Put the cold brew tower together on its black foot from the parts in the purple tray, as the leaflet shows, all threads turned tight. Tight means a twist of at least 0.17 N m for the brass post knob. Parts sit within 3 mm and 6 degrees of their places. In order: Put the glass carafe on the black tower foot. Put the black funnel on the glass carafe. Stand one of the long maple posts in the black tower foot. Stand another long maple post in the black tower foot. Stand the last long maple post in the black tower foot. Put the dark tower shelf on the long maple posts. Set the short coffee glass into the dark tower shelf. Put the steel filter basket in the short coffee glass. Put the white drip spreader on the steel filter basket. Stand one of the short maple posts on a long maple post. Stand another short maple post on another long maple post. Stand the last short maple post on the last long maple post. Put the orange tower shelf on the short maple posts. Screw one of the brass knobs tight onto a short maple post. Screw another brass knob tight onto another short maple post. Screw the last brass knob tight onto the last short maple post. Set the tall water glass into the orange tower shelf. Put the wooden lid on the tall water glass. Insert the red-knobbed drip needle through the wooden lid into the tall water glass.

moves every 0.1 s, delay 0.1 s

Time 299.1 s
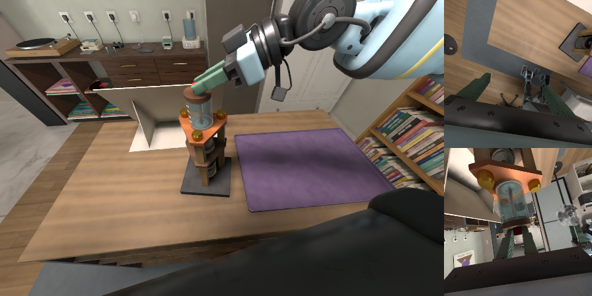C549 R487538321414550506493500400018e608525301 L414534261500600501597499525110e365516214

hold
R500501500500500500512
hold
hold
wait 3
R500490501
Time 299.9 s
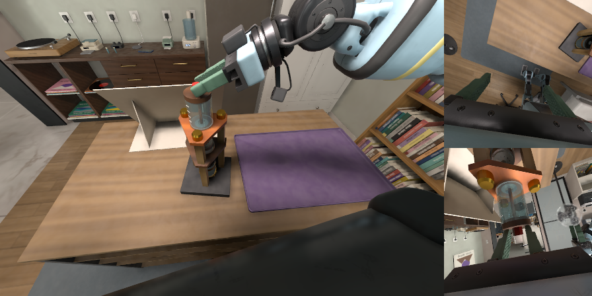C549 R487538321414550506493500400030e608525301 L414534261500600501597499525110e365516214

R500479500500500499508
R504469494
R510466487500500500534e507485491
R519474477e517489485
R527484468500500500540e527497480
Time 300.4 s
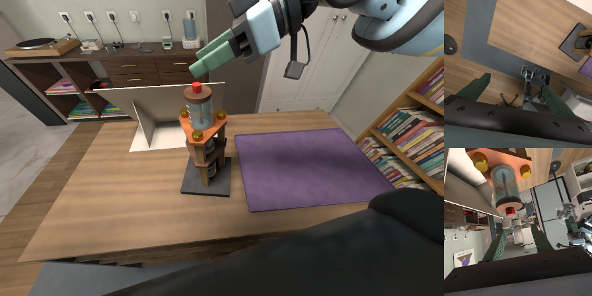C549 R491524316414550506493500400067e611519297 L414534261500600501597499525110e365516214

R530491465500500500528e528502478
R529494465500499500529e527503477
R523495470
R517496478
R509499489
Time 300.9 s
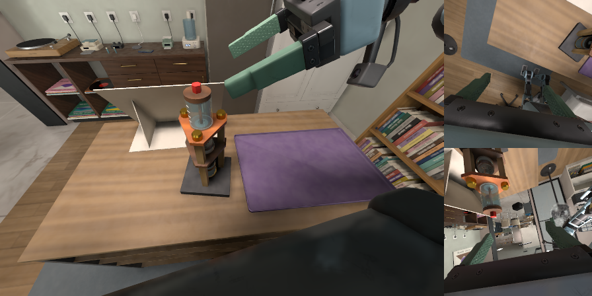C549 R505521299414550507493501400110e624521286 L414534261500600501597499525110e365516214

R503500497
hold
hold
hold
hold
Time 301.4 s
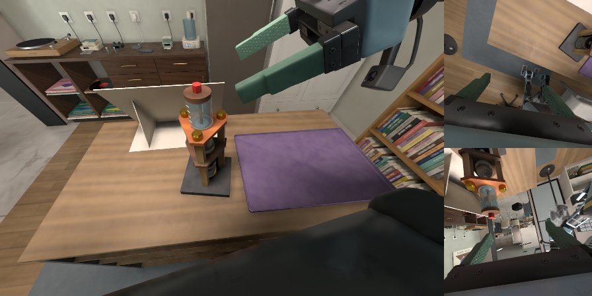C549 R506521298414550506493501400110e624521286 L414534261500600501597499525110e365516214

hold
hold
hold
hold
hold
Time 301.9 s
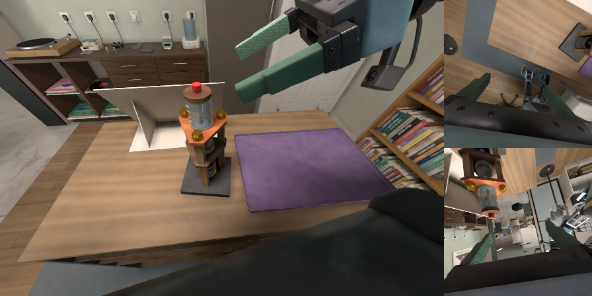C549 R506521298414550506493501400110e624521286 L414534261500600501597499525110e365516214

done
